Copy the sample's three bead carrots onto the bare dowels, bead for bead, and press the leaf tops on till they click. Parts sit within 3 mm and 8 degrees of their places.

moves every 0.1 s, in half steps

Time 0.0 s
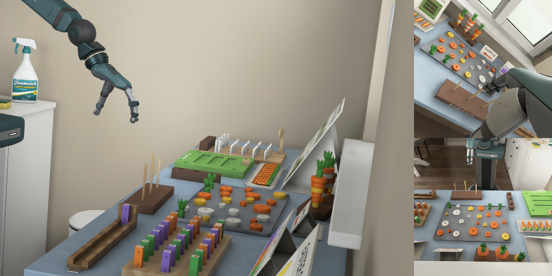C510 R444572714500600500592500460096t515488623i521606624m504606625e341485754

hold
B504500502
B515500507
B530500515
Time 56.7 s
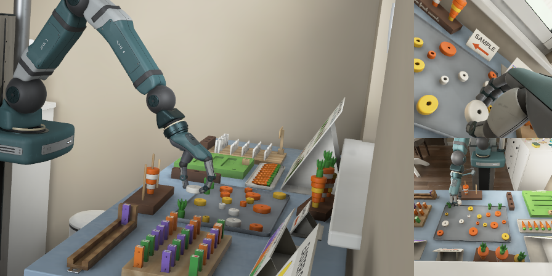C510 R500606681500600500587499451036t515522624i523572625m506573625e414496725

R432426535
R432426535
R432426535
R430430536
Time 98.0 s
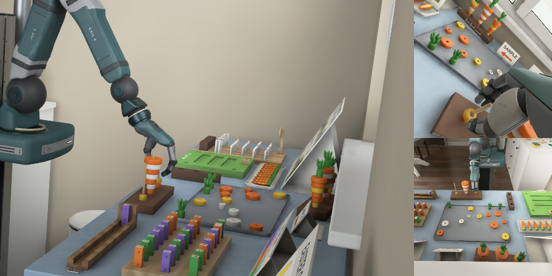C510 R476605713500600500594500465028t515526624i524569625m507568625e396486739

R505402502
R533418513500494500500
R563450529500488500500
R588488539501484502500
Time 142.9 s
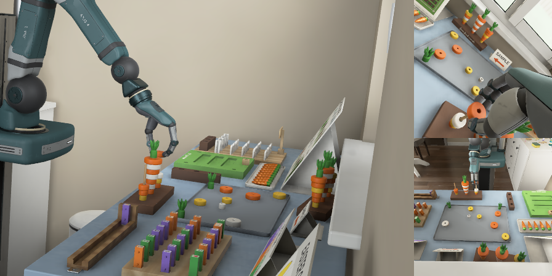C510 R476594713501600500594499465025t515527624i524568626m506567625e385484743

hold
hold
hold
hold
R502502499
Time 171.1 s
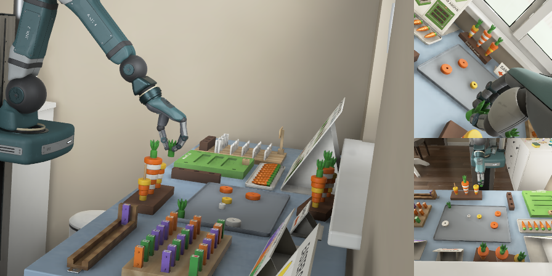C510 R484591720505600499596495472008t516534623i524557625m506558624e385484744

R459498460497512499500
R480506476
R491504488
hold
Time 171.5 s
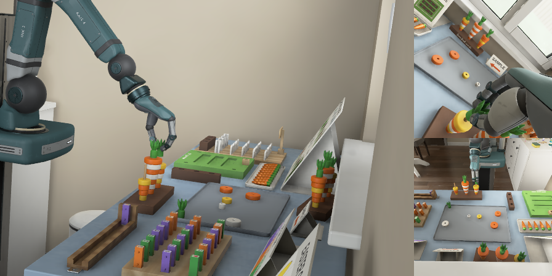C510 R476591713506600498594494466008t516534623i524557625m506558624e381484744

hold
hold
hold
R499500498500502500500
R501502497
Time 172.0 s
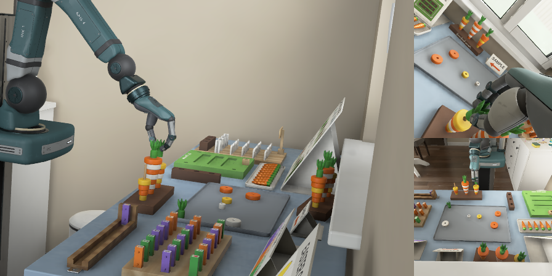C510 R476591713506600498593494465008t516534623i524557625m506558624e381484744

R501504497t500512496m500494498
R502508499
R500512500
R500512500
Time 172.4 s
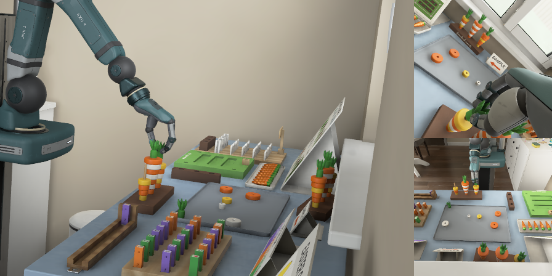C510 R476593713506600498593494465008t515534623i524557625m507558625e382484744

R500510500
hold
hold
hold
R500504500t501515495i498492497m499492496
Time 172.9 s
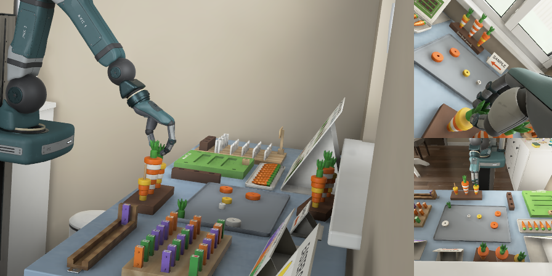C510 R476593713506600498593494465008t515534623i524557625m507558625e383484743

R500508500t501516495
R500514500i498491497m499491496
R500514500t501516494
R500516500
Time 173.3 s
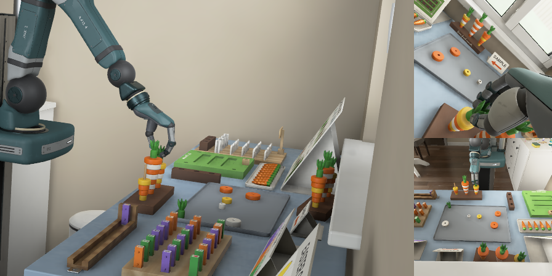C510 R476595713506600498593493465007t515535623i524557625m506557625e385484743

R500518500501500502500
R498518501t500515495m500493497
hold
R498510501t502517494m500492497
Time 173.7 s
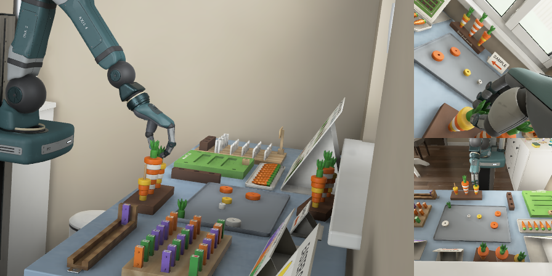C510 R476595713506600498593493465007t515535623i524557625m506557624e385484743

R498504501
R498504501
hold
R498504501t502516495i498492497
hold
Rt501511497i499494498m500494498
R500502500t500504499i500498499m500498499
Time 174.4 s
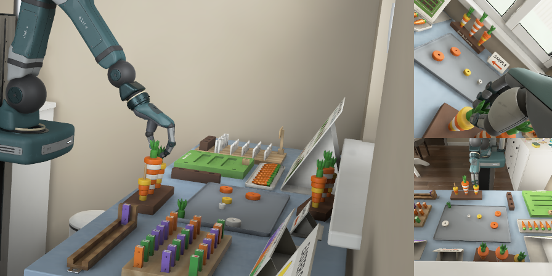C510 R476595713506600498593494465007t515535624i524557625m506557625e385484743

R500500500t500499500i500501500m500501500
Rt500497500i500503500m500503500
Rt500495500i500505500m500505500
Rt500482500i501519500m500517500
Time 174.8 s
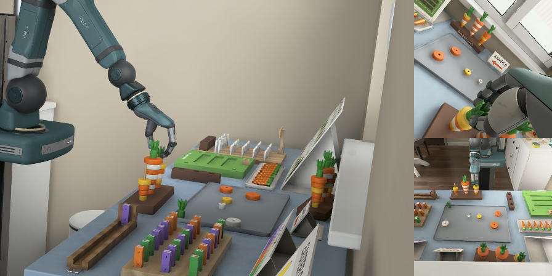C510 R476595713506600498593494465013t515531624i524560625m506560625e385484743

Ri500518500m500517500
Rt500489500i499512500
R500496500t500497500i499503500m500505500
R500476500
